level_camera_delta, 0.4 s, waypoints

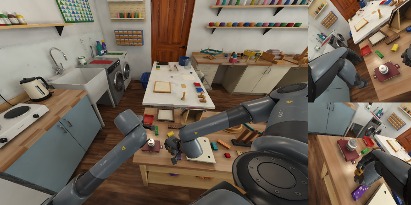R 99 624 306, 0 100 0, -48 0 88, 22, tips 17 28 123, 25 66 124, 6 67 124, -14 42 56. L -79 473 342, 0 100 0, 1 0 -100, 62, tips 17 -8 124, 27 -86 125, 6 -86 125, -13 -40 66. Base. Camera 690, 0 63 78, 100 0 0

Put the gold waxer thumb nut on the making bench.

R503533499500507500485t501509498i500496499m500496498r500500500 L527515510500507499501t500500500i500501500m500500500r500500500 B500500500
